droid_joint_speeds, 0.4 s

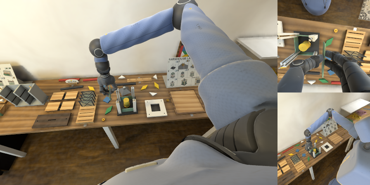R joints 95 27 -109 108 -70 -5 95, 720 -58 241, 8 3 -100, 27 96 5, 0, tips 0 -10 175, 15 10 177, -15 10 177. Torso joints 893. Base. Camera 129 -36 903, 58 -26 -77, -40 -91 0

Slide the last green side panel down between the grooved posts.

[0.00, 0.15, -0.04, 0.11, 0.07, -0.07, -0.05, 1.00, 0.000, 0.000, 0.000, 0.000, 0.000, 0.000, 0.000, 0.000, 0.000, 0.000, 0.000, 0.000, 0.000]
